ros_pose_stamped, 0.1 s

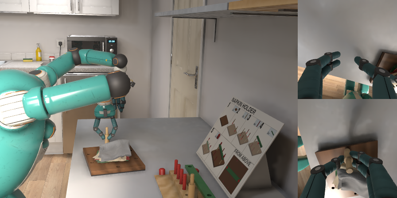R 393 74 73, 6 1 -100, 100 -1 6, 8, tips 0 -14 145, 12 13 146, -12 9 146. L 471 290 144, -1 0 -100, 26 -97 -1, 34, tips 0 26 146, 12 -25 147, -12 -25 146. Base. Camera 295 -1336 559, 19 96 -22, 98 -19 3
right_pose: {position: {x: 0.3927, y: 0.0740, z: 0.0726}, orientation: {x: 0.710, y: 0.704, z: 0.027, w: 0.018}}
right_gripper: {position: 0.0079}
right_thumb: {thumb_x: 0.0000, thumb_y: -0.0138, thumb_z: 0.1445}
right_index: {index_x: 0.0115, index_y: 0.0132, index_z: 0.1460}
right_middle: {middle_x: -0.0115, middle_y: 0.0093, middle_z: 0.1455}
left_pose: {position: {x: 0.4711, y: 0.2897, z: 0.1443}, orientation: {x: -0.991, y: -0.131, z: 0.004, w: 0.002}}
left_gripper: {position: 0.0339}
left_thumb: {thumb_x: 0.0000, thumb_y: 0.0260, thumb_z: 0.1455}
left_index: {index_x: 0.0115, index_y: -0.0249, index_z: 0.1467}
left_middle: {middle_x: -0.0115, middle_y: -0.0250, middle_z: 0.1463}
base: {forward: 0.0000, left: 0.0000, turn_left: 0.000}

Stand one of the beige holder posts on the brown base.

right_pose: {position: {x: 0.3926, y: 0.0739, z: 0.0711}, orientation: {x: 0.710, y: 0.704, z: 0.027, w: 0.018}}
right_gripper: {position: 0.0000}
right_thumb: {thumb_x: 0.0000, thumb_y: 0.0113, thumb_z: 0.1310}
right_index: {index_x: 0.0115, index_y: -0.0144, index_z: 0.1304}
right_middle: {middle_x: -0.0115, middle_y: -0.0062, middle_z: 0.1380}
left_pose: {position: {x: 0.4713, y: 0.2898, z: 0.1441}, orientation: {x: -0.991, y: -0.131, z: 0.004, w: 0.002}}
left_gripper: {position: 0.0341}
left_thumb: {thumb_x: 0.0000, thumb_y: 0.0263, thumb_z: 0.1453}
left_index: {index_x: 0.0115, index_y: -0.0247, index_z: 0.1468}
left_middle: {middle_x: -0.0115, middle_y: -0.0252, middle_z: 0.1462}
